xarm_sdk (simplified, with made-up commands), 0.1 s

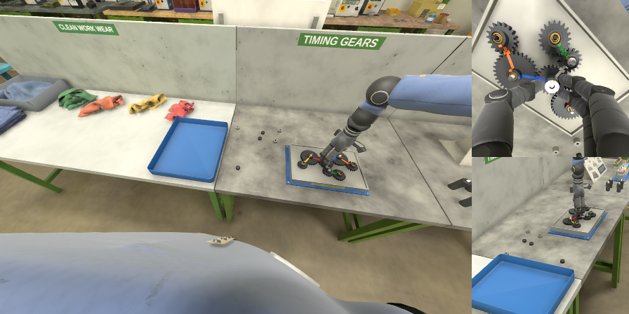R 715 -253 75, 0 0 -100, -75 66 0, 29, tips 0 -26 176, 15 25 178, -15 25 178. Base. Camera 125 20 714, 55 21 -81, 35 -93 -1
arm.set_servo_cartesian([715.1, -252.9, 75.4, -180.0, 0.0, -131.6])
arm.set_gripper_position(161)
arm.move_thumb(0.0, -26.1, 176.5)
arm.move_index(15.2, 25.3, 177.7)
arm.move_middle(-15.2, 25.0, 177.8)
base.move(0.0, 0.0, 0.0)

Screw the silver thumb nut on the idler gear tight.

arm.set_servo_cartesian([715.4, -252.1, 74.8, -180.0, 0.0, -108.6])
arm.set_gripper_position(163)
arm.move_thumb(0.0, -26.0, 176.8)
arm.move_index(15.2, 25.0, 177.7)
arm.move_middle(-15.2, 25.1, 177.7)
